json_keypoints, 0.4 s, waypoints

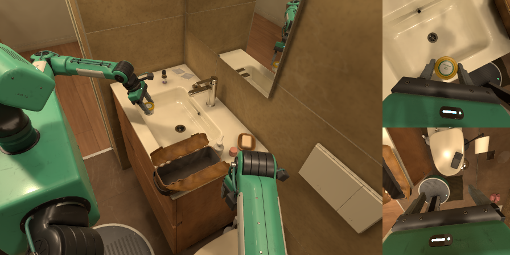R 471 -309 272, 0 0 -100, 0 -100 0, 110. L 477 348 127, 38 -21 -90, -59 -81 -6, 56. Camera 195 -494 910, 36 59 -72, 87 -49 4
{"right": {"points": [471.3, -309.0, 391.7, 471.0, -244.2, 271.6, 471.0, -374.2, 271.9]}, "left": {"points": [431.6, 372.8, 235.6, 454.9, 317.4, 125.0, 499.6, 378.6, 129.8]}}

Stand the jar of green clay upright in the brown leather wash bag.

{"right": {"points": [471.5, -309.6, 391.4, 471.2, -244.9, 271.2, 471.1, -374.9, 271.5]}, "left": {"points": [438.3, 236.6, 253.4, 442.4, 178.6, 143.3, 499.1, 212.9, 147.3]}}
